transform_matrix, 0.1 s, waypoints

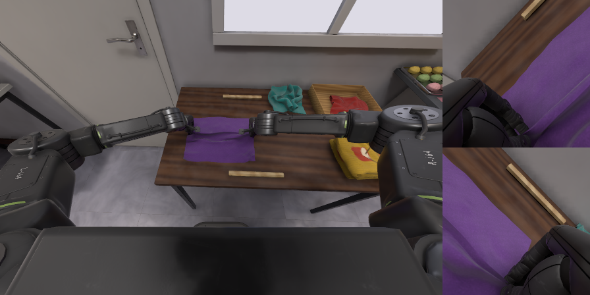R 534 -134 799, 1 0 -100, 100 0 1, 0, tips 12 30 104, 16 43 105, 3 43 105, -10 39 103, -24 40 92. L 548 140 798, 1 1 -100, -100 9 -1, 0, tips 13 -34 103, 17 -45 105, 3 -44 104, -11 -40 103, -23 -42 92. Base. Head 0 58. Camera 123 0 1336, 53 0 -85, 0 -100 0
right matrix: -0.003 1.000 0.012 0.534 1.000 0.003 -0.002 -0.134 -0.002 0.012 -1.000 0.799; gripper: 0.000; thumb: 0.012 0.030 0.104; index: 0.016 0.043 0.105; middle: 0.003 0.043 0.105; ring: -0.010 0.039 0.103; little: -0.024 0.040 0.092
left matrix: -0.091 -0.996 0.006 0.548 -0.996 0.091 0.005 0.140 -0.006 -0.006 -1.000 0.798; gripper: 0.000; thumb: 0.013 -0.034 0.103; index: 0.017 -0.045 0.105; middle: 0.003 -0.044 0.104; ring: -0.011 -0.040 0.103; little: -0.023 -0.042 0.092
base: 0.000 0.000 0.000
head: 0.002 1.011

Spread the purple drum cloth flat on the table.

right matrix: -0.005 1.000 0.016 0.534 1.000 0.004 0.004 -0.134 0.004 0.016 -1.000 0.829; thumb: 0.015 0.050 0.097; index: 0.016 0.030 0.101; middle: 0.004 0.037 0.102
left matrix: -0.094 -0.996 -0.006 0.549 -0.996 0.094 0.004 0.139 -0.004 0.007 -1.000 0.828; thumb: 0.015 -0.050 0.096; index: 0.017 -0.035 0.101; middle: 0.003 -0.041 0.102
base: 0.000 0.001 0.000
head: 0.003 1.010
